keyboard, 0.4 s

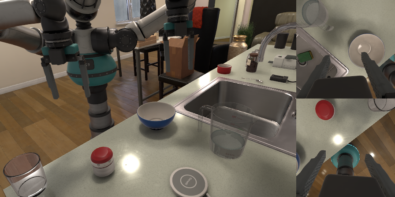R -231 224 497, 0 100 0, -100 0 -6, 80. L 95 188 600, 5 99 -11, -99 4 -11, 63. Camera 437, -2 45 89, 100 4 0

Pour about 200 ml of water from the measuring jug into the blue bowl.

L> a9 f13 s6 k13 q6 l5 x21
